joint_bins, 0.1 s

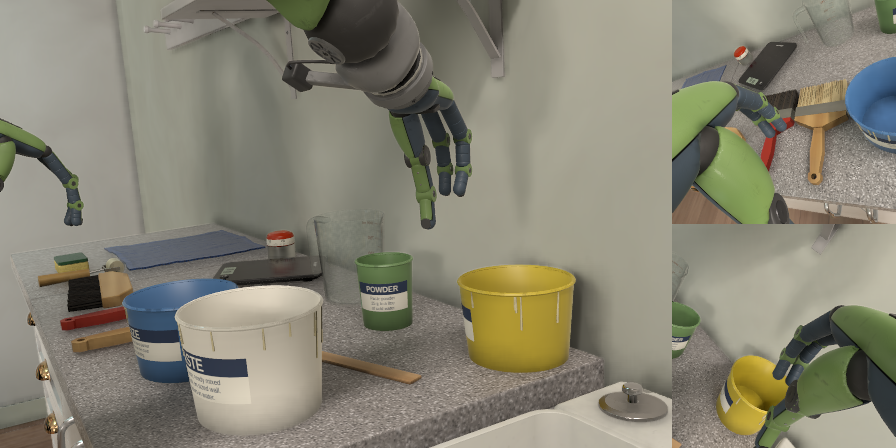R joints 30 22 5 98 77 10 -109, 713 -508 225, 33 0 -94, 94 0 33, 52, tips 15 8 146, 23 74 144, 6 75 144. L joints -41 27 -15 116 -69 27 82, 583 31 205, 0 0 -100, -100 0 0, 118, tips 15 27 141, 23 -110 144, 6 -110 144. Torso joints 530. Camera 47 -825 331, 82 55 -17, 55 -83 -8

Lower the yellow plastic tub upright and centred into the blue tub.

131 139 132 118 142 128 110 115 128 128 128 128 128 128 128 128 128 128 127 128 129 128 128 128 255 128 128 128 128 128 128 128 128 128 128
